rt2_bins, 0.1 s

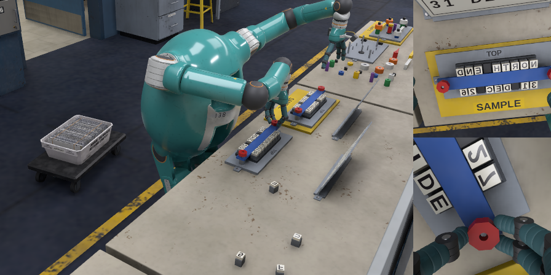R 244 188 64, 1 0 -100, -98 21 -1, 22, tips 0 -20 145, 12 19 146, -12 19 146. L 276 517 248, 1 0 -100, 3 -100 0, 126, tips 0 75 145, 12 -74 147, -12 -74 147. Base. Camera 1148 -1241 954, -57 64 -51, 73 68 4

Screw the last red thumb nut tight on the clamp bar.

0 128 128 128 129 128 86 241 128 128 128 128 128 128 128 128 128 128 128 128 128 128 128 0 128 128 128 128 128 128 128 128 128 128 128 128
